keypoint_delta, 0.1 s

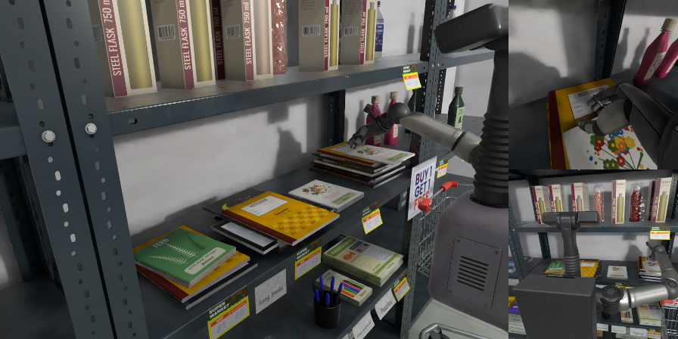R 339 347 1253, -69 72 4, 13 7 99, 27, tips 13 20 104, 18 59 105, 4 59 105, -11 60 102. Base. Camera 459, -2 32 95, 100 5 0

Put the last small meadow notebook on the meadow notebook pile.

R509480495493493501494494501t500501500i500500500m500500500r500500500 B500500500
